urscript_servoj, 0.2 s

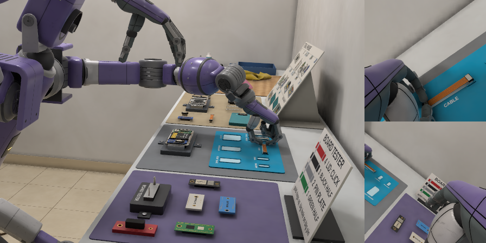R joints 28 130 52 112 -66 79 -130, 442 -199 282, 0 0 -100, 100 0 0, 96, tips 15 -12 123, 21 106 124, 4 106 125, -13 107 122. L joints 125 27 -83 65 63 -62 39, 743 131 1, 4 0 -100, -100 7 -4, 1, tips 20 -35 106, 20 -57 108, 6 -45 63, -10 -43 55. Torso joints 252. Base. Camera 554 -1121 396, -4 97 -26, 100 6 4
servoj([0.4868, 2.2723, 0.8989, 1.9559, -1.1478, 1.3708, -2.2608]) # right
rq_move(0) # right
set_thumb([0.015, -0.012, 0.123]) # right
set_index([0.021, 0.106, 0.124]) # right
set_middle([0.004, 0.106, 0.125]) # right
set_ring([-0.013, 0.107, 0.122]) # right
servoj([2.1800, 0.4695, -1.4560, 1.1361, 1.0917, -1.0837, 0.6769]) # left
rq_move(252) # left
set_thumb([0.020, -0.035, 0.106]) # left
set_index([0.020, -0.057, 0.108]) # left
set_middle([0.006, -0.045, 0.063]) # left
set_ring([-0.010, -0.043, 0.055]) # left
set_torso([0.252])
set_base([0.000, 0.000, 0.0000])

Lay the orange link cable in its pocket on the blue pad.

rq_move(249) # left
set_thumb([0.020, -0.033, 0.106]) # left
set_index([0.020, -0.058, 0.108]) # left
